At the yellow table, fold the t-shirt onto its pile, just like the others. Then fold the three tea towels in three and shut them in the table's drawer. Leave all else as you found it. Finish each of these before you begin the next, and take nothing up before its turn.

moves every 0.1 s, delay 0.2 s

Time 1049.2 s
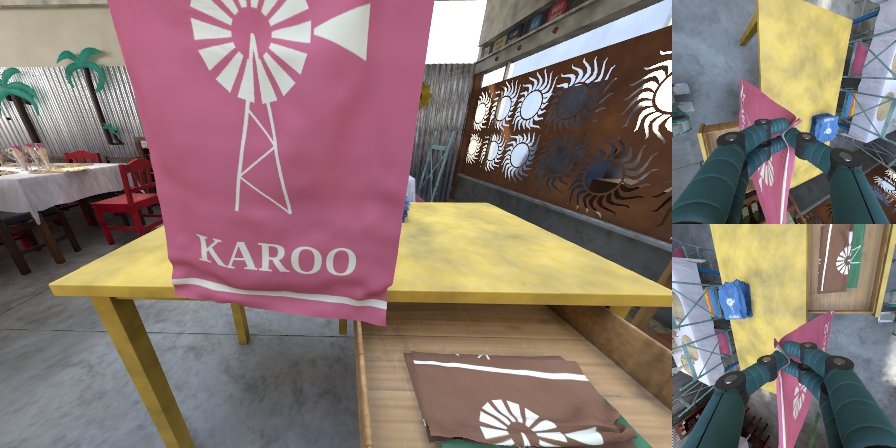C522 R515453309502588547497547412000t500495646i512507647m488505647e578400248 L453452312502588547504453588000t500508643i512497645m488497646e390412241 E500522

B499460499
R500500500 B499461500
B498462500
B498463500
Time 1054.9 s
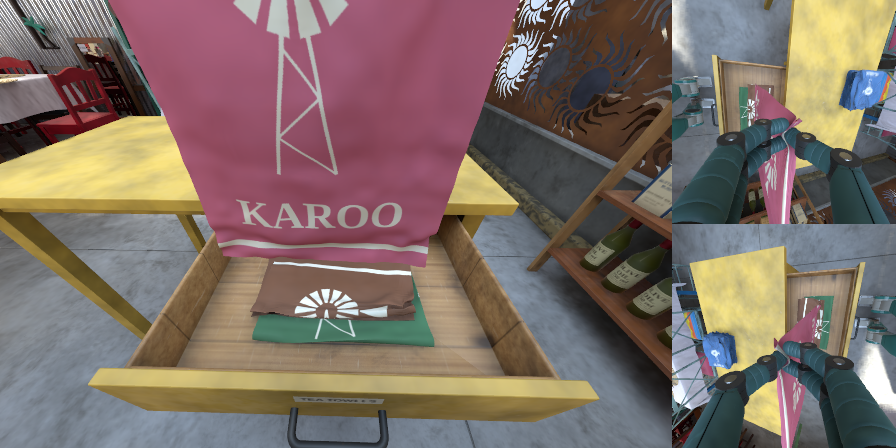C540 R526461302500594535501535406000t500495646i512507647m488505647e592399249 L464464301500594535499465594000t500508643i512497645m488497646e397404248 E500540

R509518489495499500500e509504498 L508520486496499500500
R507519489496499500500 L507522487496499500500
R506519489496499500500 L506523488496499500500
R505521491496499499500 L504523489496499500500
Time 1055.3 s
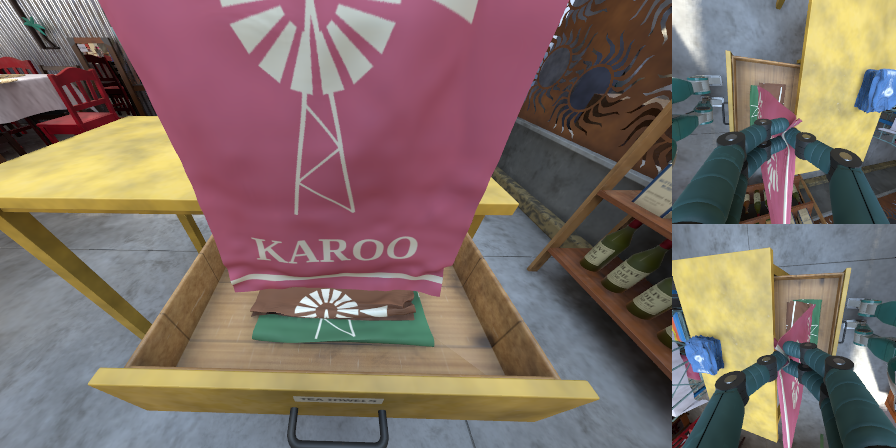C540 R529470296499596528503528404000t500495646i512507647m488505647e596401249 L468474294499596529497471596000t500508643i512497645m488497646e400403250 E500540

R504521492497499499500 L503523491496500500500
R502519494497500500500 L502521493497500499500
R501515496 L501517496498500499500
R501512497498500500500 L500513497
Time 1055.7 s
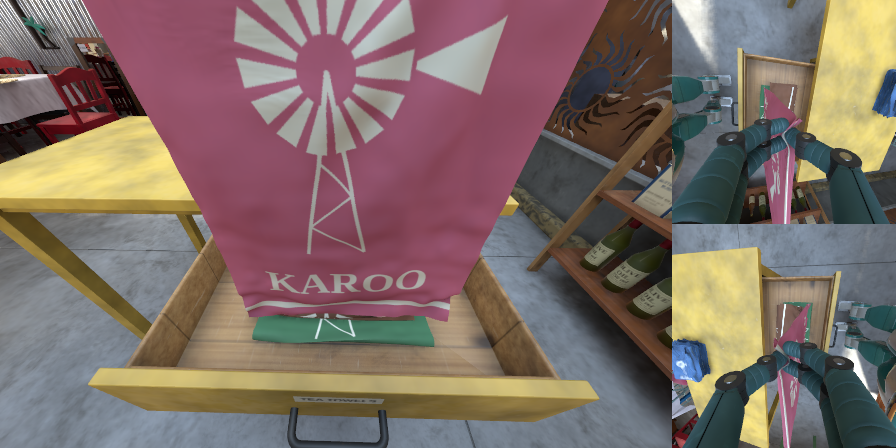C540 R531479293499597524503524403000t500495646i512507647m488505647e598403250 L469484291499597524496476597000t500508643i512497645m488497646e402405254 E500540

R501509497 L500509498499500500500
L500504499
R500501500
hold
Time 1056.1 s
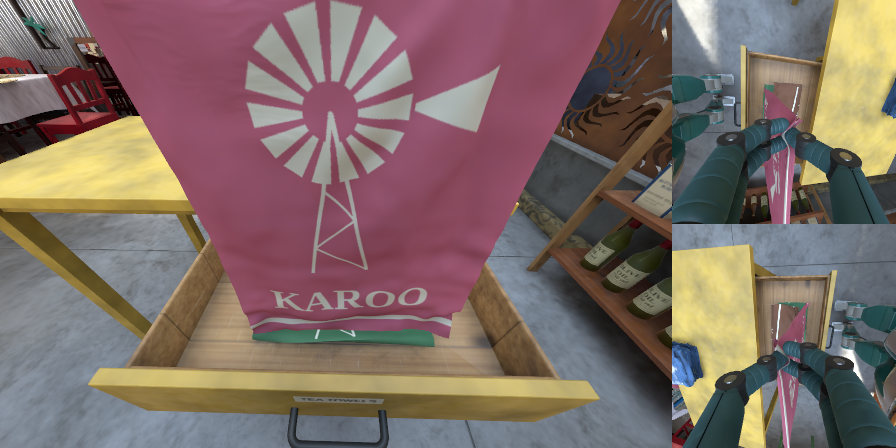C540 R531482292499598522504522403000t500495646i512507647m488505647e598404252 L469487290499597523496477597000t500508643i512497645m488497646e402406256 E500540

hold
hold
hold
L500500500
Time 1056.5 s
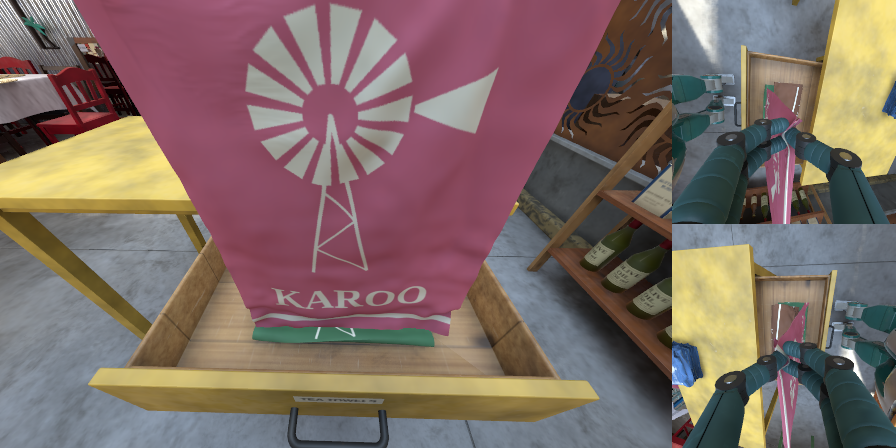C540 R531482292499597522504522403000t500495646i512507647m488505647e598404252 L469487290499597523496477597000t500508643i512497645m488497646e402406256 E500540

hold
hold
hold
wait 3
R500501500 L500501500
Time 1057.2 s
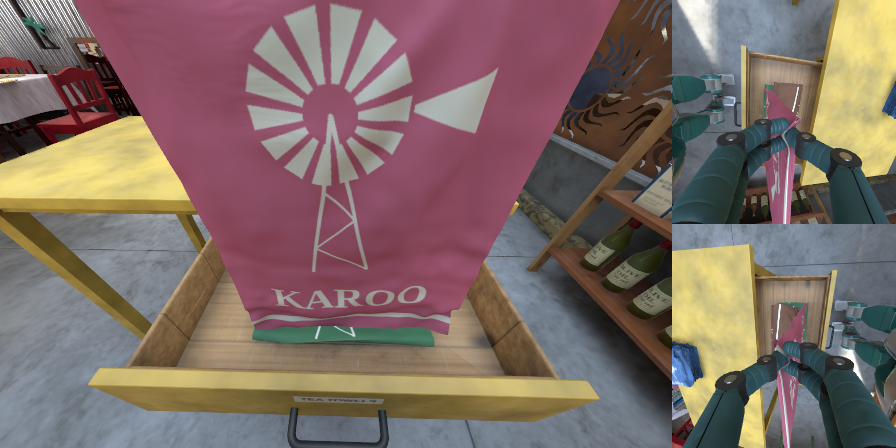C540 R531482292499597522504522403000t500495646i512507647m488505647e598404252 L469487290499597523496477597000t500508643i512497645m488497646e402406256 E500540

R500502500
R500503500 L499501500
R500504500 L499502500
R500506499 L499502500
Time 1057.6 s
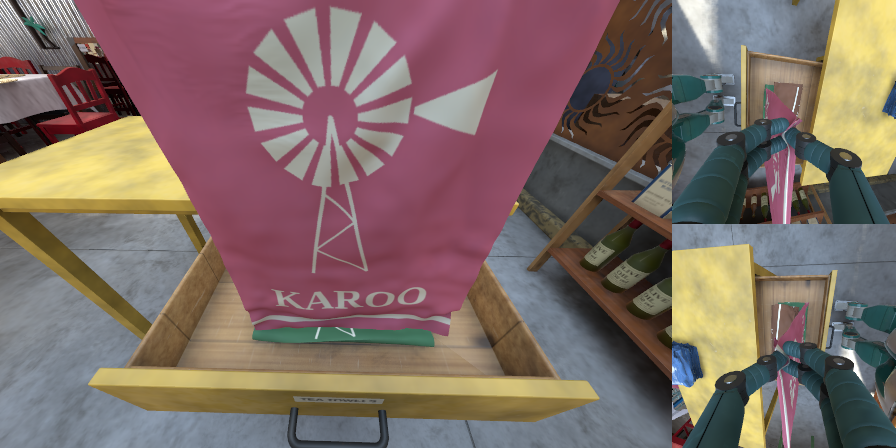C540 R531482292499597522504522403000t500495646i512507647m488505647e598405252 L469487290499597523496477597000t500508643i512497645m488497646e402406256 E500540

R499506499 L499502501500501500500
R499505500 L499502501
R500505500500501500500 L499502500
R500504500
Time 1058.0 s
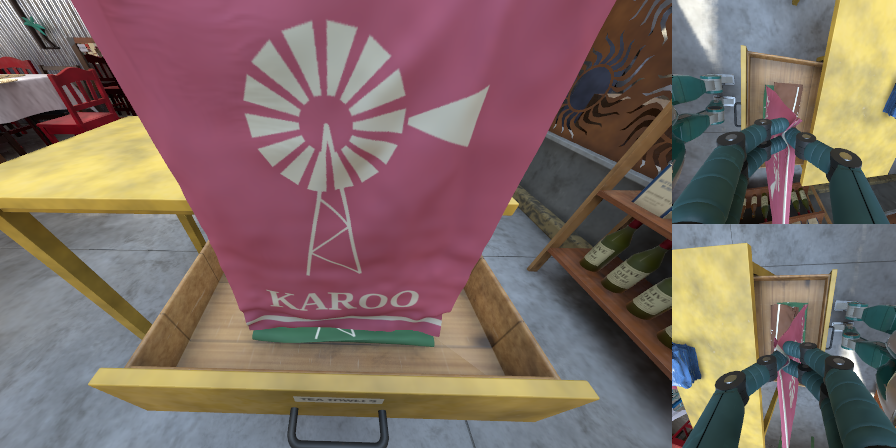C540 R531485292499597522504522403000t500495646i512507647m488505647e597405253 L469488290499597523497477597000t500508643i512497645m488497646e402407256 E500540

R500502499 L500501500
hold
R500500500
hold
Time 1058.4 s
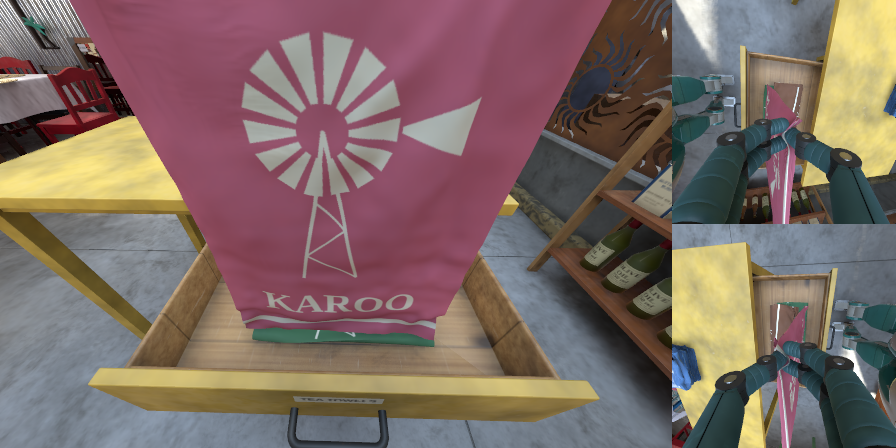C540 R531486292500597522503522403000t500495646i512507647m488505647e597405254 L469489290500597523497477597000t500508643i512497645m488497646e402407256 E500540

hold
hold
hold
hold
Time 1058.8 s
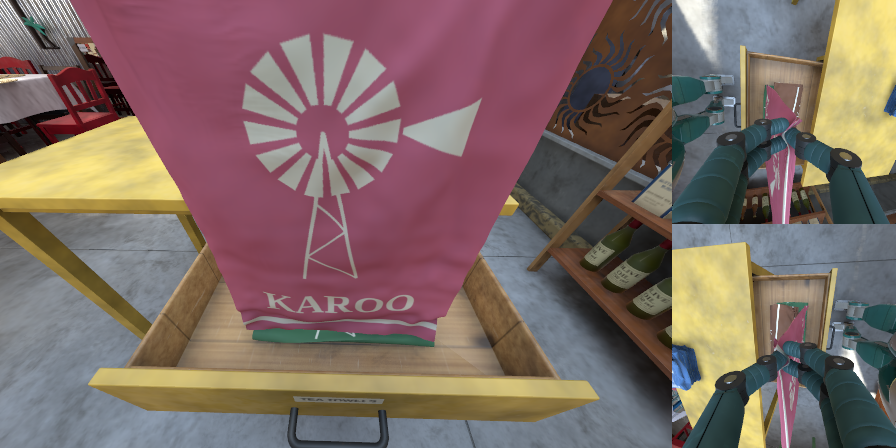C540 R531486292499597522503522403000t500495646i512507647m488505647e597405254 L469489290500597523497477597000t500508643i512497645m488497646e402407256 E500540

hold
R500502500 L499502500e503498499
R500505500 L499505500
R500508500e498499501 L500508500
R500510502 L500510502
R500511505 L500511505
R500512508 L500511509500501500500
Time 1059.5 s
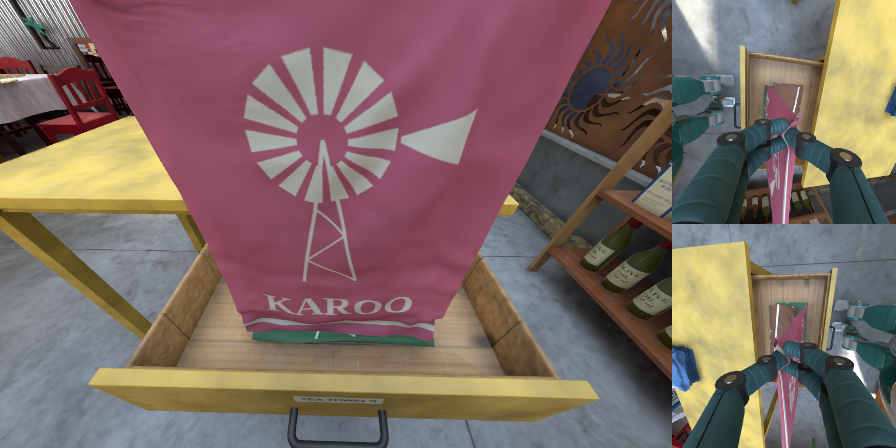C540 R530489292499597522503522403000t500495646i512507647m488505647e596405254 L468491290499597523497477597000t500508643i512497645m488497646e403407257 E500540

R500507512500501500500 L500507513
R500503513 L500503516500501500500
R500502514500501500500 L500502517500501500500
R500503514501501500500 L499503516
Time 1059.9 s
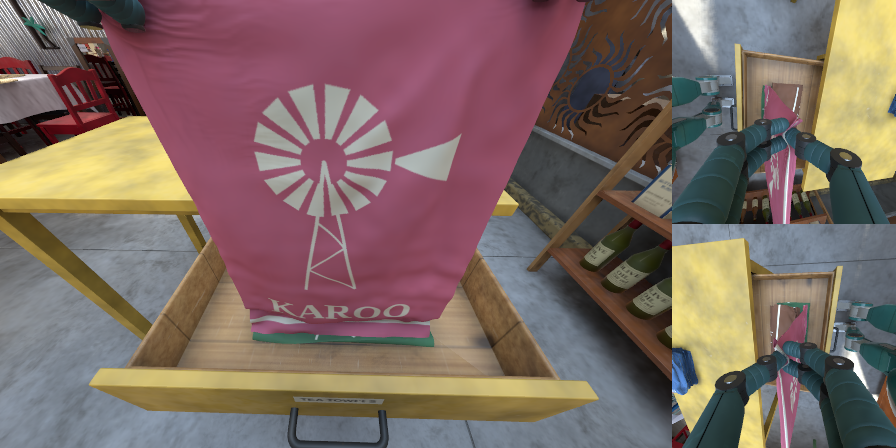C540 R531493297500598522502522402000t500495646i512507647m488505647e595407258 L468495296500597523498477597000t500508643i512497645m488497646e404409260 E500540

R500503514501501500500 L499503516501501500500
R500502514501502500500 L500503517501502500500
R500502514 L500503517
R500503513501501500500 L500503517501501500500
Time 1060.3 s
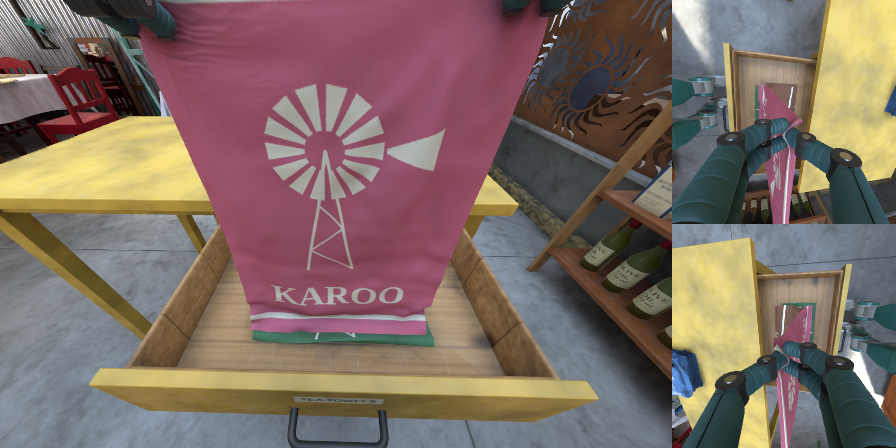C540 R530494302500597523500523403000t500495646i512507647m488505647e593409260 L468496302500597523500477597000t500508643i512497645m488497646e405412263 E500540

R500505514501501500500 L500504516502501500500
R500505514502501500500 L500505516
R500506514e496502505 L500506515501501500500
R500506514e495502505 L500507515e505503506
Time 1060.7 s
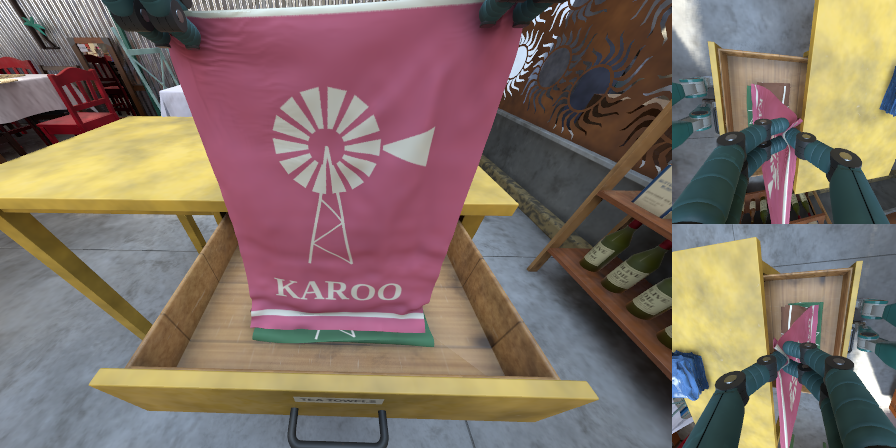C540 R531496309501597525498525403000t500495646i512507647m488505647e591411263 L468498310500597525502475597000t500508643i512497645m488497646e406414266 E500540

R500507514501501500500 L499507515502501500500
R500507514 L500506515
R500509513501501500500 L500509515
R500509514502500500500 L500510515501500500500
